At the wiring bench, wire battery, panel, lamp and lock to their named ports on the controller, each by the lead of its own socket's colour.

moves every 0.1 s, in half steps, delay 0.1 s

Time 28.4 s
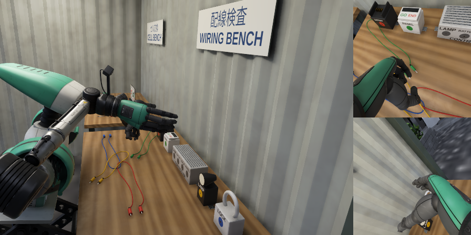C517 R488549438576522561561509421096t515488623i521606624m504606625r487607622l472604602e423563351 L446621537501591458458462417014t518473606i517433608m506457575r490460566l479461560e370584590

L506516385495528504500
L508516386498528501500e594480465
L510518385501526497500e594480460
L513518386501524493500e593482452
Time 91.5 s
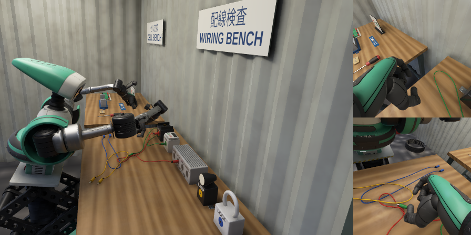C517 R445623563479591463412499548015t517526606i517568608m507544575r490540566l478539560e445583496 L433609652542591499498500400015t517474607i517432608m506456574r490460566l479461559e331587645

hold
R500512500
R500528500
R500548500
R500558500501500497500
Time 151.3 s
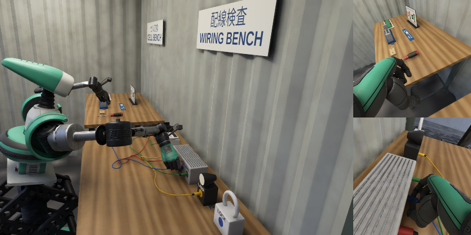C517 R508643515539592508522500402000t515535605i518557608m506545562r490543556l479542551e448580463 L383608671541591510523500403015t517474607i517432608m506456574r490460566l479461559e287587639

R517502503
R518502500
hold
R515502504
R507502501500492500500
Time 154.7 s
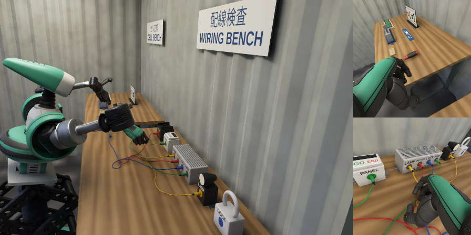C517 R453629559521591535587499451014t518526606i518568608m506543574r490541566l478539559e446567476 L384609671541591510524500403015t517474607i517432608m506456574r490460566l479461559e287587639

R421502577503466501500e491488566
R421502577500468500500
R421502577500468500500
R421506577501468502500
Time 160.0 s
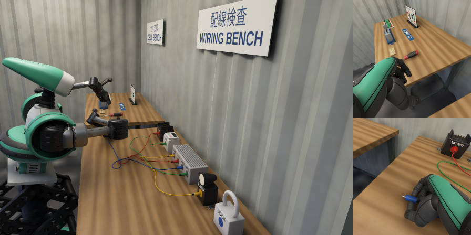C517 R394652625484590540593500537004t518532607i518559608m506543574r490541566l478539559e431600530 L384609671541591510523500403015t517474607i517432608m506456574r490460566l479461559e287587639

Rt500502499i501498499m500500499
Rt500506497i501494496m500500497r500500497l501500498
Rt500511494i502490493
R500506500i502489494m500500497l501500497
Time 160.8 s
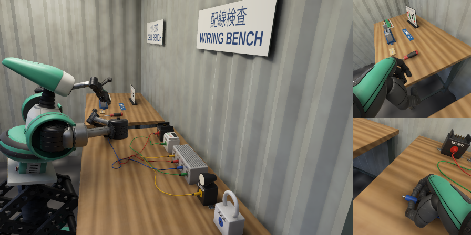C517 R394652625484591539593500537001t518534606i519557607m507543569r491541562l479540556e431600530 L384609671541591510523500403015t517474607i517432608m506456574r490460566l479461559e287587639

R512454474492510506500t501510495i502490495m500500497l500501498
R521450450489514510500t501506497i501494497m500500497r500501497l500501498
R532452427487518510500t501504498i501495498m500500497l500501498
R543458413486518513500t501506497i501494497r500501498l500501498
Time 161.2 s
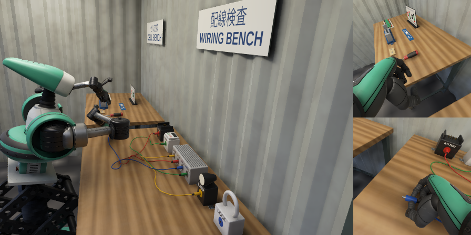C517 R397645620483592536595505532001t518534606i518557608m507544566r490541559l478540553e434598527 L384609671541591510523500403015t517474607i517432608m506456574r490460566l479461559e287587639

R548466405486520513500t501507496i502492496m500501498r500501498
R549472402484520514500t501509495i502491495l500501499
R548476400484520514500t501510495i502490494m500501499r500501499
R550480399487520515500t501511494i502489493r500501499
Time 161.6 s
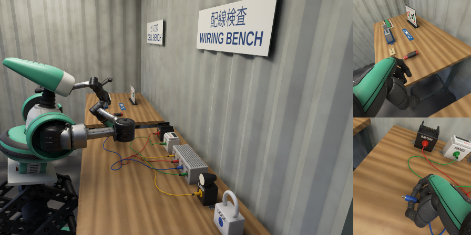C517 R406637600478593529597517516002t518534606i519557608m507544563r490542556l478542551e444596511 L384609671541591509523500403015t517474607i517432608m506456574r490460566l479461559e287587639

R551484397489520514500
R551488397489518514500e530490404
R552488398489518514500t501512494i498489494e524472396
R552490398491518513500e517472390
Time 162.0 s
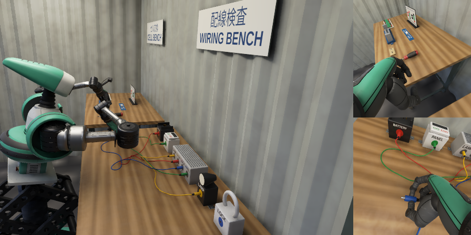C517 R416634579473593526596527502001t518534606i524556607m507545563r490543556l478542551e450594492 L384609671541591509523500403015t517474607i517432608m506456574r490460566l479461559e287587639

R554490398491520513500
R554494398493520512500
R555492399494520511500t503512493
R554494398494518511500
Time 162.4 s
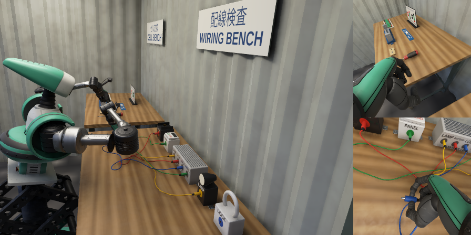C517 R425632562469591526593535490001t517534606i523556607m507545563r490543556l478542551e451592475 L384609671541591509523500403015t517474607i517432608m506456574r490460566l479461559e287587639

R554496398495518509500
R555498399494520507500
R555498401496520506500
R554498402498520505500t504512493
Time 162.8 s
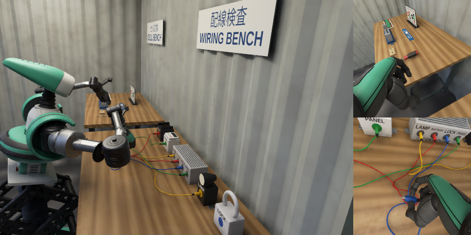C517 R436631542467590528589540477001t517534606i523556608m507545563r490543556l478542551e446593452 L384609671541591509523500403015t517474607i517432608m506456574r490460566l479461559e287587639

R555498401499520503500t504510494i498490494
R555498401499522503500t504512494i498489494
R556500403498522501500t503508496i498493496
R557500405497522499500t501506497i498494497
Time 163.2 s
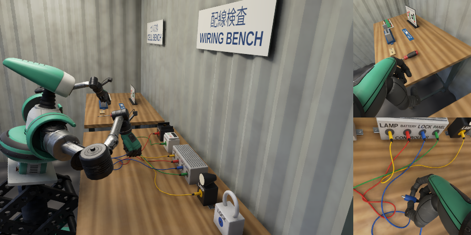C517 R447631522468589532583543465002t520534606i522557608m507545563r490543556l478542551e433593432 L384609671541591509523500403015t517474607i517432608m506456574r490460566l479461559e287587639

R557502405496520497500t500505497i498495497
R559500404498522496500
R559502404498522496500i501495498
R560502406499522494500i501495498
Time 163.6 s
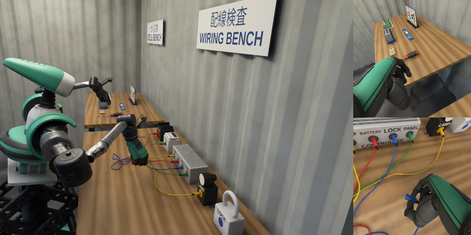C517 R459631503474590536578541452002t520534606i518557608m507545563r490543556l478542551e420592419 L384609671541591509523500403015t517474607i517432608m506456574r490460566l479461559e287587639

R558504407498522492500
R558504407498522490500e454498477
R558504407497524488500i501494497e461502483
R561504408497524488500
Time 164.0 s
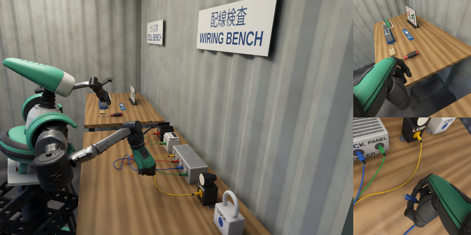C517 R471632484484591539571538441002t520534606i518558608m507545563r490543556l478542551e409591413 L384609671541591510523500403015t517474607i517432608m506456574r490460566l479461559e287587639

R561506408494524487500t499506497i501493496
R561506409494522487500t500508496i502492495
R562506411495522485500t500509496i502491495
R562508411495524485500t500510495i502490494e492502497
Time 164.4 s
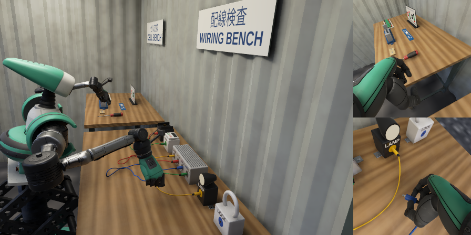C517 R484633466498593537563530429002t520534606i518557608m507545563r490543556l478542551e403590411 L384609671541591510523500403015t517474607i517432608m506456574r490460566l479461559e287587639

R563508413492524484500t501511494i502488493e500504500
R563508413492522484500e503500501
R564512415491522485500t501512494e508500503
R567512416490522483500e513502505
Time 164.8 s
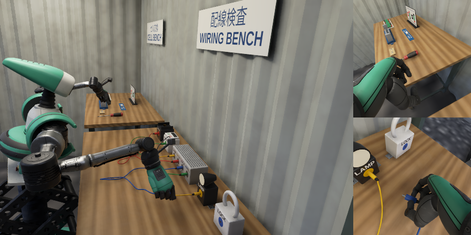C517 R497635447512594533554521419001t520534606i519557608m507545563r490543556l478542551e402590410 L384609671541591510523500403015t517474607i517432608m506456574r490460566l479461559e287587639

R568514418490522483500e521504508
R568516420489522481500e527506510
R567516427490522483500
R563520437489518485500
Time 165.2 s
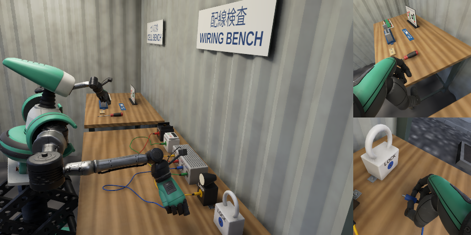C517 R511638430527593524543510410001t520534606i519557608m507545563r490543556l478542551e406591412 L384609671541591510523500403015t517474607i517432608m506456574r490460566l479461559e287587639

R554520455490514487500
R543520473493512490500
R528516489495508494500
Rt500510495i501489494
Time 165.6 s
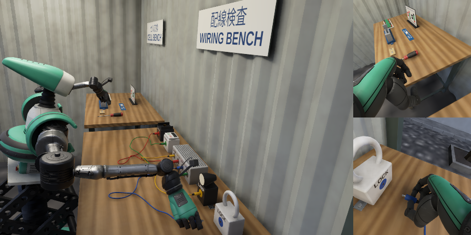C517 R522642419537592514533502406001t520534606i519557608m507545563r490543556l478542551e412592415 L384609671541591510523500403015t517474607i517432608m506456574r490460566l479461559e287586639

Rt499506498i500493497
Rt499505498i501494497
Ri501494497
hold
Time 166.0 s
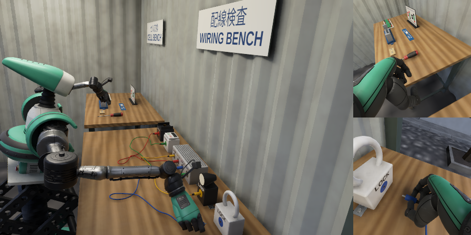C517 R524643419538592513532500405002t519534606i518557608m507545563r490543556l478542551e414592416 L384609671541591510523500403015t517474607i517432608m506456574r490460566l479461559e287586639

hold
hold
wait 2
R526500508
R552502511
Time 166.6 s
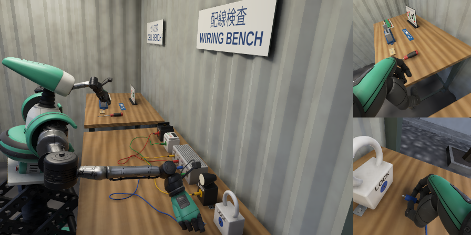C517 R524643419538592513532500405002t519534606i518557608m507545563r490543556l478542551e414592416 L384609671541591510523500403015t517474607i517432608m506456574r490460566l479461559e287586639

R560504516
R550504512t500507497i501492496
R528500507t501508496i502491495
R510498502t500506498i501494497
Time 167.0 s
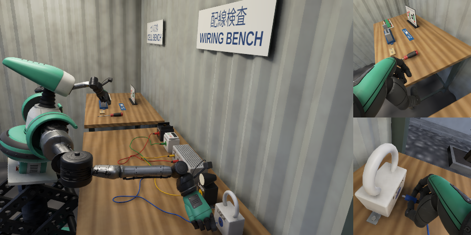C517 R535644421537592513532500405002t519534606i518557608m507545563r490543556l478542551e423594422 L384609671541591510523500403015t517474607i517432608m506456574r490460566l479461559e287586639

hold
R500498500
hold
hold
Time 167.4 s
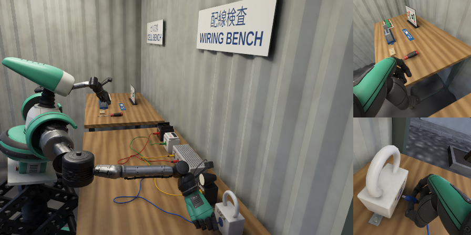C517 R535644421538592513532500405002t519533607i518557608m507545563r490543556l478542551e424594423 L384609671541591510523500403015t517474607i517432608m506456574r490460566l479461559e287586639

R502498499
R506496499
R509496500
R510498502
R511500504
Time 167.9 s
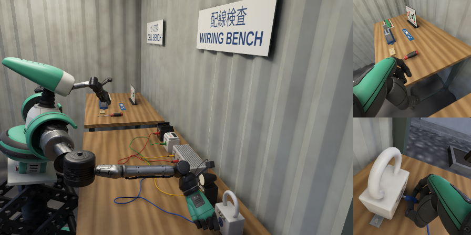C517 R536643421538592513532500405002t518533607i518557608m507545563r490543556l478542551e425595423 L384609671541591510523500403015t517474607i517432608m506456574r490460566l479461559e287586639

R509500505
R506500504t501507497i501493496
Rt502508496i502492495
Rt502509496i502491495
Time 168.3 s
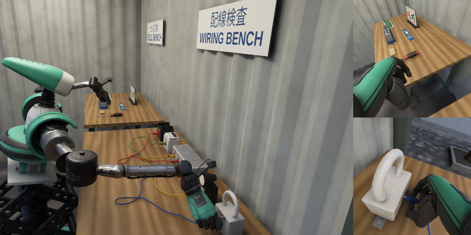C517 R537643422538592513532500405002t518534607i518557608m507545563r490543556l478542551e426595425 L384609671541591510523500403015t517474607i517432608m506456574r490460566l479461559e287586639

Rt502511495i502490495
Rt502513494i502488493
R503500505500504500500t503520488i504482487m500500501r500500501
R503500507500510500500t504525484i505477483
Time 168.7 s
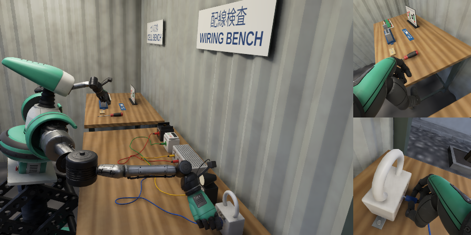C517 R537643422538592513532500405002t518534606i519557608m507545563r490543556l478542551e426595425 L384609671541591510523500403015t517474607i517432608m506456574r490460566l479461559e287586639

R507500510500512500500
R511498510500512500500t504525484
R515498513500512500500m500500499r500501499
R518498514500514500500
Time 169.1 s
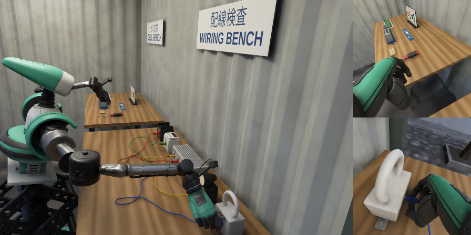C517 R538643422539592509524500403001t517535606i518557608m507545564r490543557l478542551e429596427 L384609671541591510523500403015t517474607i517432608m506456574r490460566l479461559e287586639

R518500514500510500500
R517500512500506500500
hold
hold
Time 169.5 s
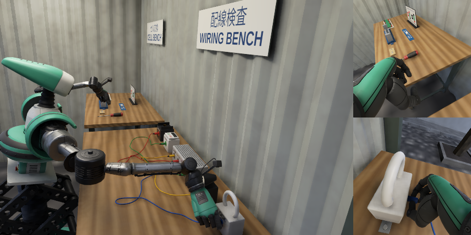C517 R539643423539592507517500401001t515535606i518557608m507545563r490543556l478542551e432596430 L384608671541591510523500403015t517474607i517432608m506456574r490460566l479461559e287586639

R512500512
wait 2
R515500508
R516500506
hold
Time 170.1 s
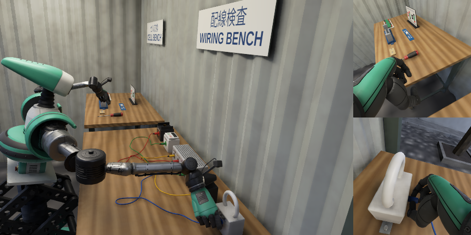C517 R539643423539592507517500401000t514535606i518557608m507545563r490544556l478542551e432596430 L384608671541591510523500403015t517474607i517432608m506456574r490460566l479461559e287586639

R513500509
R507502506500490500500
R499502503500482500500
R496502500500482500500
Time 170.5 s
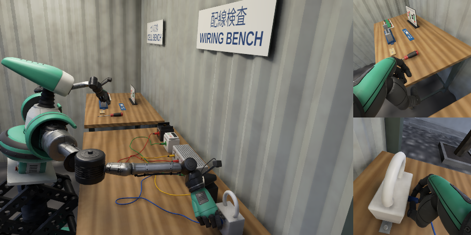C517 R539643423539592508520500402000t515535606i518557608m507545563r490544556l478542551e431596430 L384608671541591510523500403015t517474607i517432608m506456574r490460566l479461559e287586639

R495502498501486502500
Rt505524483
R498502501500496500500
hold
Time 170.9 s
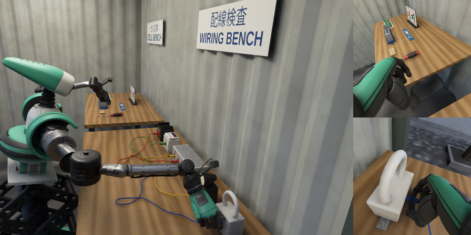C517 R539643423538592511528500404000t517535606i518557608m507545563r490544556l478542551e429595426 L384609671541591510524500403015t517474607i517432608m506456574r490460566l479461559e287586639

hold
R500500500t502519488i504481487
R502500499t500507497i501493497
Rt500499500i500500501
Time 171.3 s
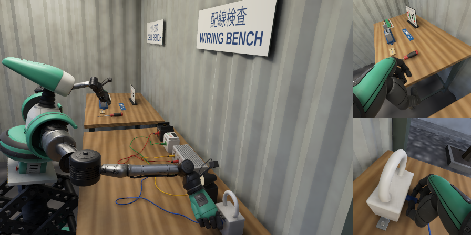C517 R539643423538592511528500404001t517535606i519557608m507545563r490544556l478542551e428595426 L384609671541591510523500403015t517474607i517432608m506456574r490460566l479461559e287586639

R500500500t500499500i500501500
R497492499t500498500i500502500
R494480496t500497500i500502499
R484460494t500494500i499506499m500500502r500499501l500499501
R473442490t500493500i499509499m500499506r500500503l500500503
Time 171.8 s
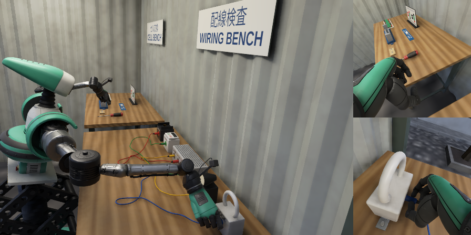C517 R538642422538592511528500404005t517532607i518560609m507545563r490544556l478542551e428595426 L384609671541591510523500403015t517474607i517432608m506456574r490460566l479461559e287586639

R457430485t500496500i499507500m500498507r500499505l500499504
R444426480m500499507r500496505l501497504
R433426479m500500506r500498506l501498505
R426430475501500502500r499500503l500500503e443494463
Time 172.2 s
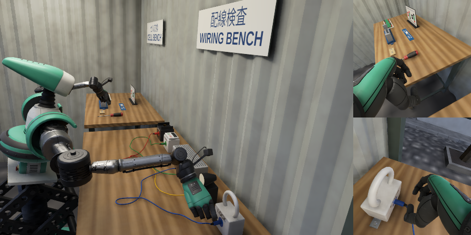C517 R529627419539592511528500404014t517526607i517568608m507543571r490540561l478539556e418592418 L384609671541591510523500403015t517474607i517432608m506456574r490460566l479461559e287586639

R423434472r500501503l500500503e439502464
R424440474r500500502e439502469
R438452480
R456468485l501500501
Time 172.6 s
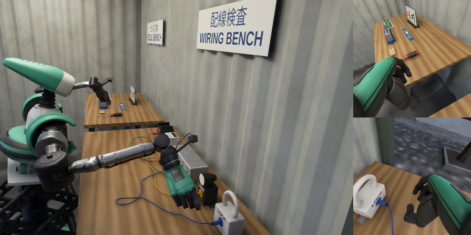C517 R516616415539592511528500404014t517526607i517568608m507543574r490541565l478539559e409592413 L384609671541591510523500403015t517474607i517432608m506456574r490460566l479461559e287587639

R479484492
R492494497
hold
hold
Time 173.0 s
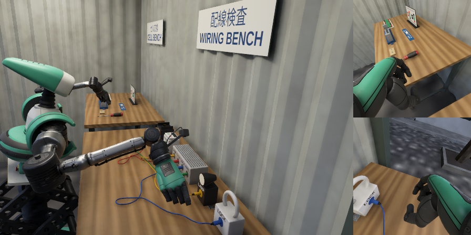C517 R510612413538592511529500404014t517527607i517568608m507543574r490541566l479539560e404592411 L384609671541591510523500403015t517474607i517432608m506456574r490460566l479461559e287587639

hold
hold
hold
hold
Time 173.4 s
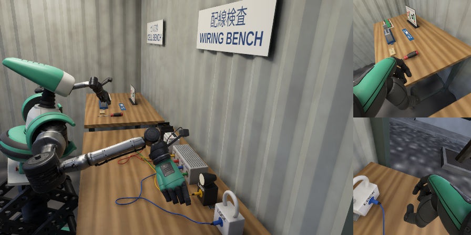C517 R510612413538592512529500404014t517526607i517568608m507543574r490541566l479539560e404592411 L384609671541591510523500403015t517474607i517432608m506456574r490460566l479461559e287587639

hold
hold
hold
hold
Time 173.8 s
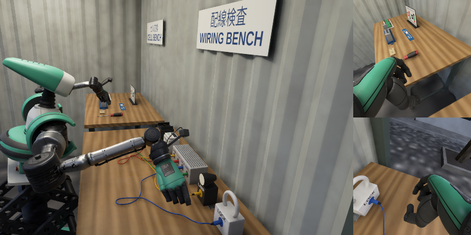C517 R510612413538592512529500404014t517526607i517568608m507543574r490541566l479539560e404592411 L384609671541591510523500403015t517474607i517432608m506456574r490460566l479461559e287587639

done
